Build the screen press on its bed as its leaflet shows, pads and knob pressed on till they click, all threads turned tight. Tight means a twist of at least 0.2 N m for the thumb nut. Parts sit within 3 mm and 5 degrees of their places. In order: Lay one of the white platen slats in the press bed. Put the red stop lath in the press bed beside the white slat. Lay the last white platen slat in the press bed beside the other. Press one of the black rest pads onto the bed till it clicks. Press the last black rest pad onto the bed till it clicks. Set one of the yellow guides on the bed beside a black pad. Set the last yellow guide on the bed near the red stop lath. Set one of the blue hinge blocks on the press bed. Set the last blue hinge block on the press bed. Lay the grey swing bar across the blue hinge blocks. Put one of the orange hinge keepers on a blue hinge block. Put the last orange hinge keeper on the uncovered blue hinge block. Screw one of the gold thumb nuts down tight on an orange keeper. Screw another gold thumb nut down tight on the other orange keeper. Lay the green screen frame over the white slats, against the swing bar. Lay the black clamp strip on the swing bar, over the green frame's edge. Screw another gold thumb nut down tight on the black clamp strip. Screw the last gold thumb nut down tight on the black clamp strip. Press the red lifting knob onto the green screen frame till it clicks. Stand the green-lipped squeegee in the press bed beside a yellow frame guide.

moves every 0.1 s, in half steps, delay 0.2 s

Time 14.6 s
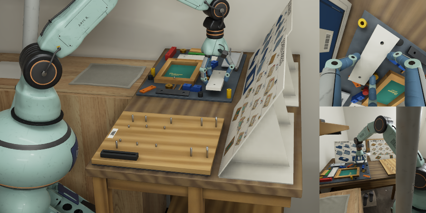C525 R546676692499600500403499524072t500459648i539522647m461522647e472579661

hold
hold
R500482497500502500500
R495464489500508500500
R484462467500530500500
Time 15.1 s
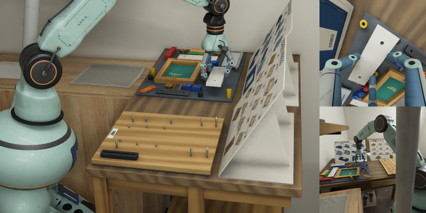C525 R546673692499600500403499524072t500459648i539522647m461522647e472578660

R473472441500554500500
R464484423500572500500
R459494409500584500500
R457500405499588502500
R457500405499588502500
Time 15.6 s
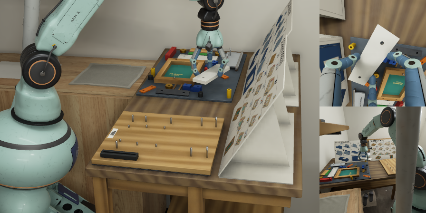C525 R540666677500600501423499564072t500459648i539522647m461522647e465570654

R457498405499588502500
R455498404499590502500
R457500405497588500500
R458500404497588500500
R457498405499588502500
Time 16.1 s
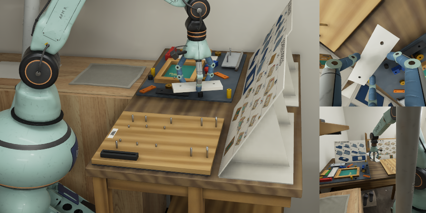C525 R526666649500600501506499600072t500459648i539522647m461522647e451559642

R458498407499588502500
R457500405497588500500
R457500405497588500500
R457500405499588502500
R458498404499588502500
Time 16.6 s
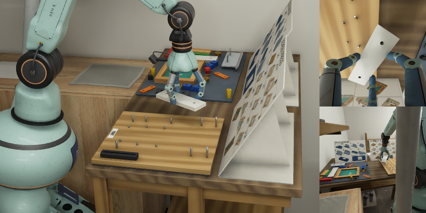C525 R515666625500600501573500568072t500459648i539522647m461522647e444556638

R458500407496586502500
R459504412496582502500
R467522430497566500500
R477542449497546500500
R490546476499524502500
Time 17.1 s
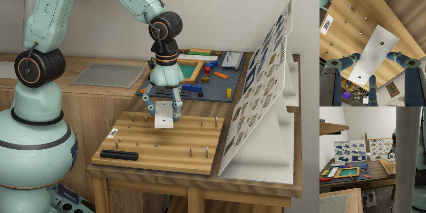C525 R503668598499600500599501489072t500459648i539522647m461522647e441555632

R497540493
R500522500498500499500
hold
hold
R502506501
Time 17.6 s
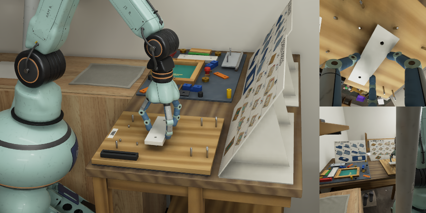C525 R502676595499600500598501478072t500459648i539522647m461522647e445557629

R502514501503498500500
R500514500
R500512500
R499512502
R500512500
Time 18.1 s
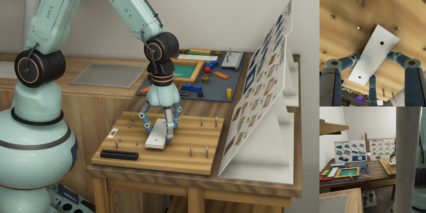C525 R502679595499600501598501479072t500459648i539522647m461522647e447558628

R500508500
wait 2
Rt500508499i500500499m500501500
Rt500503500i500501500m501500500
Rt500499500i501500500m499500500
Rt500496500i503500500m497500500
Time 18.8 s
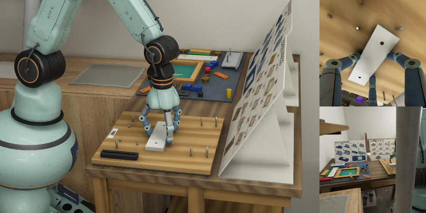C525 R502681595499600501598501479073t500459648i540524647m460524647e448558628

Rt500494500i505501500m495501500
Rt500491499i506502500m494503500
Rt500494499i503502500m497502500
Rt500498499i499500500m501500500
Rm502499499
hold
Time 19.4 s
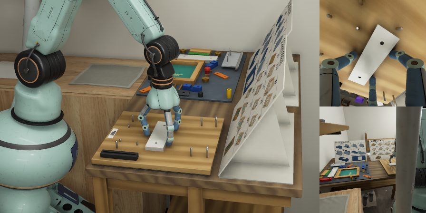C525 R502681595499600501598501479085t500450647i544525647m456525647e448558628

Rt500501500
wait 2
R500482500t500512499i490494499m510494500
R502462501
R514452512t500512500i489494500m510494500
R531450525t500512500i490494500m510494500
R558464546500500503500t500507500i493496500m507496500
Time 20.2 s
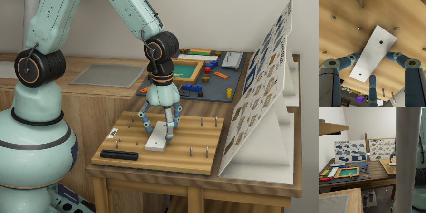C525 R502675596500600501598501479064t500461646i535520646m465520646e444557630

R583478566t500504499i495497499m506497499
R594490579503498502500t500503500i496498500m503498500
R590498584t500504499i496498499m504498499
R582500588502500501500t500508498i490494497m510495497
R576500596502498501500t500501500i498499500m502499500
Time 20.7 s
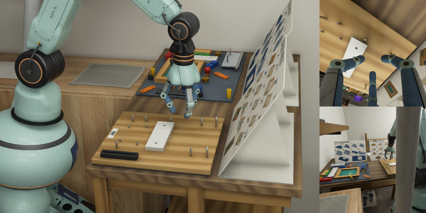C525 R519668610497600501598503480045t500470646i527515646m474515646e450559632

R570502601502498501500t500505499i493496498m507496498
R562502606t500496502i504502502m496502502
R556502608t500497501
R548504612500500500500
R539506614
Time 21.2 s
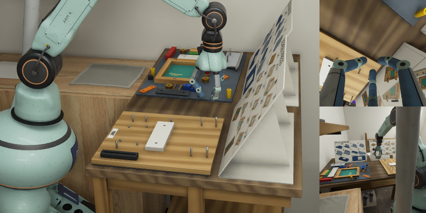C525 R541668639495600502598505481033t500475646i521512645m479512645e466569641

R533506616
R526504619
R517504620500500500500
R510506620
R505506621500502500500
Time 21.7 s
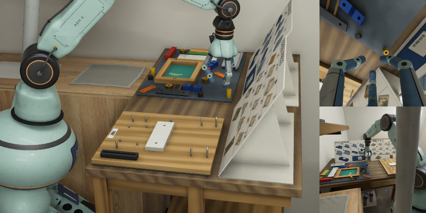C525 R550669671495600501598505481040t500472646i524514647m476514646e474579654

R497504621
R490504621
R484504619501502498500
R477506621
R470506618500502497500
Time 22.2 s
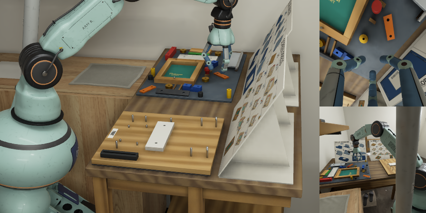C525 R550670701494600500598505480040t500472646i524514647m476514646e477587666

R465506615
R458504615501502498500
R452504613501502498500
R445506608501502498500
R440506605501502498500
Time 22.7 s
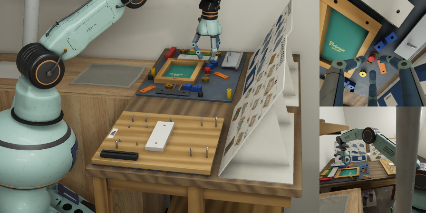C525 R540672737496600499597503478040t500472646i524514647m476514646e475598686

R434504600501502498500
R428504598502504497500
R424504596
R425506592501502498500
R437506578501502498500
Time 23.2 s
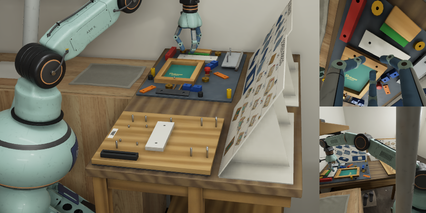C525 R525673763498600500597502475040t500472646i524514647m476514646e468604698

R452504557501502498500
R474510530
R492516511
R502512501
hold
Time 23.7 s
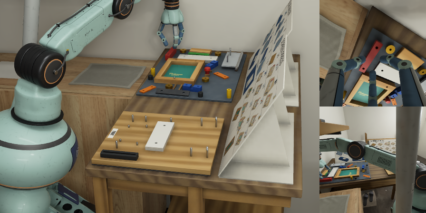C525 R510675781500600500597500474040t500472646i524514647m476514646e461613709

hold
hold
R498510499
R497518498
R500520497
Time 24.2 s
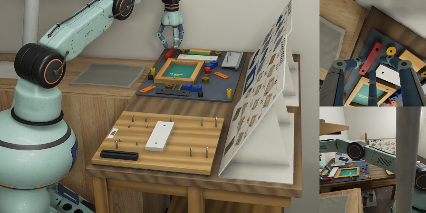C525 R510677781500600500597500474040t500472646i524514647m476514646e461613709

R501520498
R500514500
hold
hold
hold
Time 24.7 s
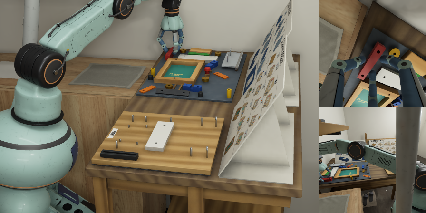C525 R509681781500600500597500474040t500472646i524514647m476514646e461612709

R500500500t500504502i496498500m504498500
hold
Rt500504502i496498500m504498500
Rt500506500
Rt500507499
Rt500508499
Rt500508499i499499500m501498500
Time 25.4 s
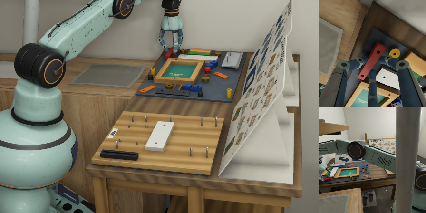C525 R509681781500600500597500474031t500477649i520512647m480512647e461612709

Rt500508499i499497500m501497500
Rt500510497i498495499m501495499
Rt500512495i498493498m502493498
Rt500515493i498492498m502492498
Ri498491497m503491497
R500500500
R500492500
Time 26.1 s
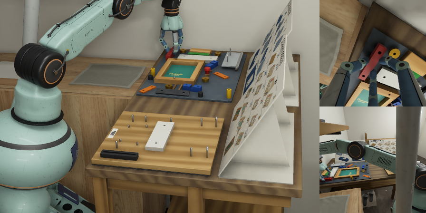C525 R509681781500600500597500474028t500482649i520513647m480513647e461612709

R500484500
R500478500
R500474500
R500474500
R500476500
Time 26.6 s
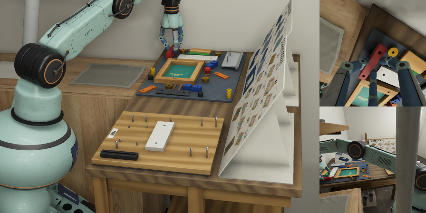C525 R509678781500600500597500474028t500482649i520513646m480513647e461611709

R498486499
hold
hold
hold
R502492501
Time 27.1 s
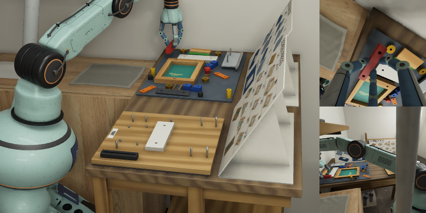C525 R509674781500600500597500474028t500482649i520513646m480513647e461611708

R505484496500498500500
R521488473500492500500
R543494447500484500500
R562498424499476502500
R573498407499470502500
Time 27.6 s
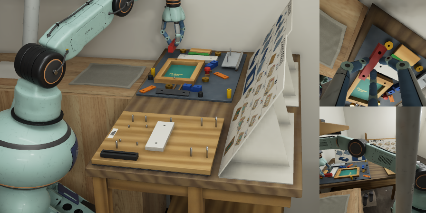C525 R514671775500600500598500480028t500482649i520513646m480513647e463606705

R574498400499470502500
R570496395499470502500
R562496389499468502500
R554496386499468502500
R546496383499468502500
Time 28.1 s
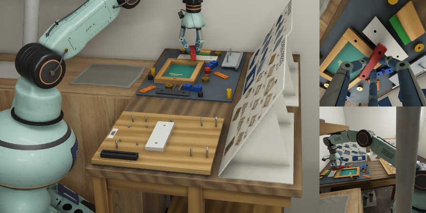C525 R533671747498600500600502509028t500482649i520513646m480513647e471596689

R539496380502468501500
R530496379502468501500
R520496375500468500500
R512496376500468500500
R503496375500470500500
